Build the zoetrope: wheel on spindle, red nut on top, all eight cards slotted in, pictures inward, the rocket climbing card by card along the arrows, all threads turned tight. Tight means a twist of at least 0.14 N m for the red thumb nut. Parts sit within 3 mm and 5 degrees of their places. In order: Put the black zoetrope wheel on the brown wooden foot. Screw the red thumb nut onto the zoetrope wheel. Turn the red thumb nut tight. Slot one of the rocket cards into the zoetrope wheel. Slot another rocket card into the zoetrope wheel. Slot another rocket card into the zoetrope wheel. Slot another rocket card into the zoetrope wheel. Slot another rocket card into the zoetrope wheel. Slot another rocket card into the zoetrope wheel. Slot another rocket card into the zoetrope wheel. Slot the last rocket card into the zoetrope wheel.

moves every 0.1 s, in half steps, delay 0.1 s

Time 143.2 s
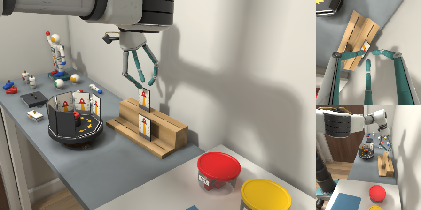C527 R490600493523595523566468568025t500480700i517509699m484509700e492519387

hold
R498506501
R498516501t500503500i498499500m503498500
R498528501t500505500i496498500m505497500
R498536501t500505500i496498500
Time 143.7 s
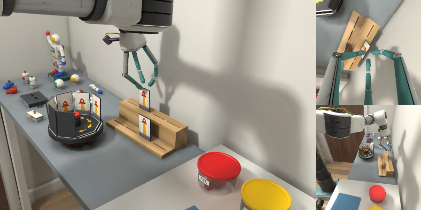C527 R490602494523595523566468568022t500482700i516509700m485508700e491519387

R497534499t500505500i496498500m505497500
R496528497t500505500i496498500m505497500
R496516497t500505500i496498500m505497500
Rt500505500i496497500m505497500
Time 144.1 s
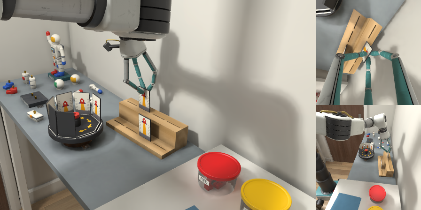C527 R490607493523595523566468568009t500489700i510506700m491505700e491522388

Rt500501500i496497500m505497500
Ri496497500m505497500
Ri495497500m504497499
R497498499t500502500i498499500
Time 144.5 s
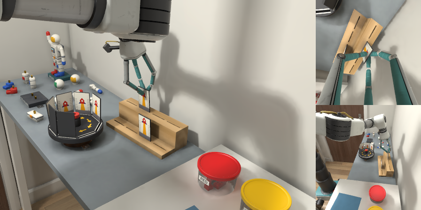C527 R490607493523595523566468568003t500490700i507504700m495504701e491523387

R497494499t500508497i492495496m510494495
R497486499t500514495i484491492m517489492
R496472500t500518493i479488489m522486488
R495458498
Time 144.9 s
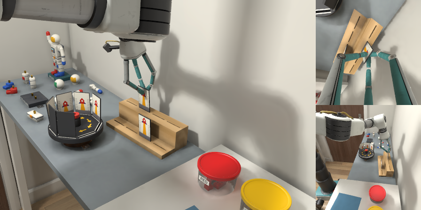C527 R490607493523595523566468568000t500492699i505503699m497503700e491523387

R495446498e508468498
R495440498
R495444498
R495454498
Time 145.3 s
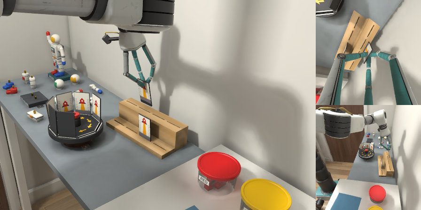C527 R490599493523595523566467568000t500492699i505503699m497503700e492519387

R495470498
hold
hold
hold
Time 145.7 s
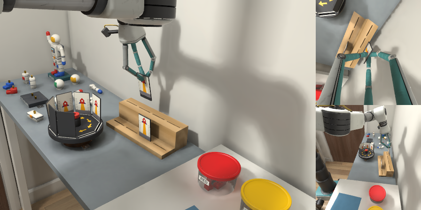C527 R489595493523595523566468568000t500492699i505503699m497503700e493516387

hold
R497474499
R491452495501504502500
R466434479508524512500
R433436456513546523500e525488468
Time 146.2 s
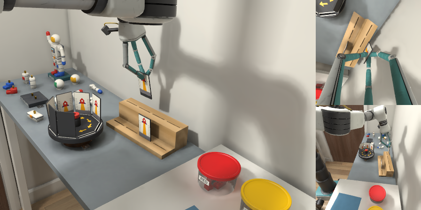C527 R489592493523595523566468567000t500492699i505503699m497503700e493515386

R399452435516570530500e527500463
R378470423511588532500
R368486421498598528500
R370496426482600522500
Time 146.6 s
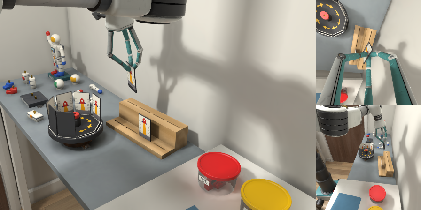C527 R474584483517596523590476536000t500492699i505503699m497503700e496515382

R388506440472586515500
R410520454468570511500
R439536469475548507500e462516542
R462552480482530504500
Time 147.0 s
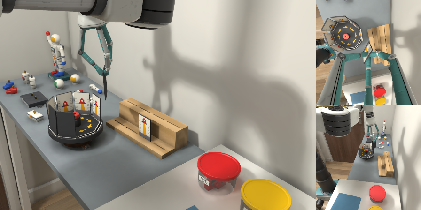C527 R458586473514599504599486496000t500492699i505503699m497503700e490517390

R481560489
R490566494
R495566498
R497568499
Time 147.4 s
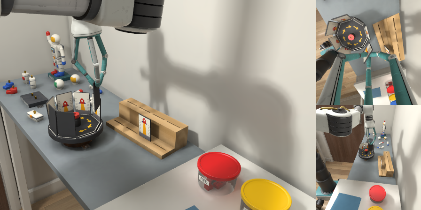C527 R455594470513599497598487487000t500492699i505503699m497503700e488520391

R497566499
R497560499
R497542499
hold
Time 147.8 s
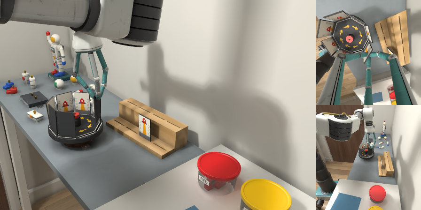C527 R454604470513599496598487487000t500492699i505503699m497503700e486526391

hold
hold
hold
hold
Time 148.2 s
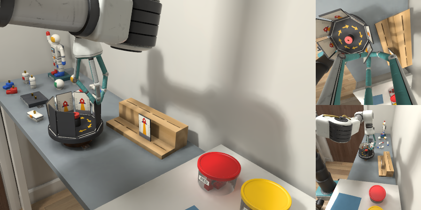C527 R454607470513599497598487487000t500492699i505503699m497503700e486528391

R498500501
R498506501
R499510503
R496512502501500502500
R496512502
R497512499
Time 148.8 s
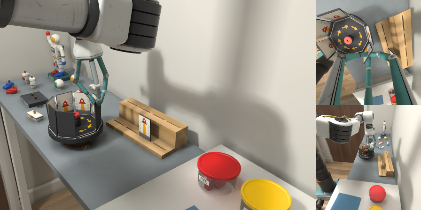C527 R455609471513599497598487487000t500492699i505503699m497503700e486529391

R497512499
R497512499
R498512501e498500501
R498510501
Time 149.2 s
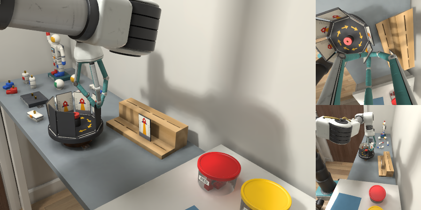C527 R454611471512599497598488487000t500492699i505503699m497503700e486530390

R498508501
hold
hold
hold
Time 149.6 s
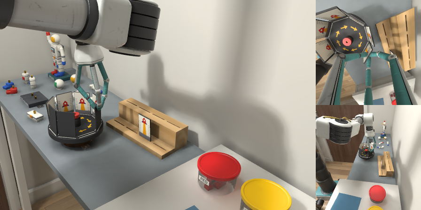C527 R455613471512599497598488487000t500492699i505503699m497503700e485530391

R497498508499486498500
R498498519499470498500
R497498530500452500500
R494498538500440500500
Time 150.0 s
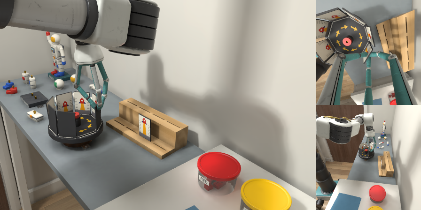C527 R455613472513599497599487492000t500492699i505503699m497503700e485529391

R489498543500432500500
R484498545500428500500e483484521
R481498544502426499500e484484523
R478498541502428499500t500512495i485491493m516490492e485482520
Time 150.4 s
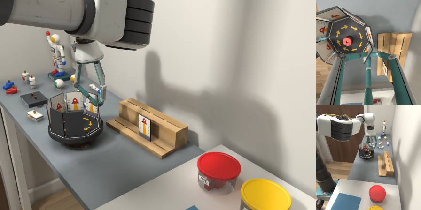C527 R454612478513599501596487525000t500492699i505503699m497503700e483528394

R478498537500434500500t500504499i495497498m506496498
R479500530500444500500t500499500i501500500m499500500
R483500519500462500500t500499500i501501500m499501500
R489496510t500499500i501501500m498501500
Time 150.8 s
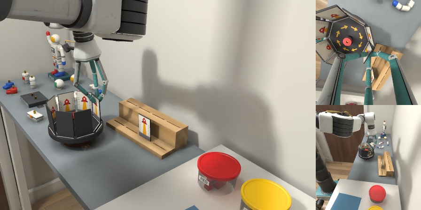C527 R451612484511599506581488558001t500491699i506504699m496503700e480525397

R493478503t500498500i502501500
R502460499502496499500t500494500i505502500m494503500
R525446488513496499500t500489500i509505500m488506499
R558444473522494496500t500492500m490505499
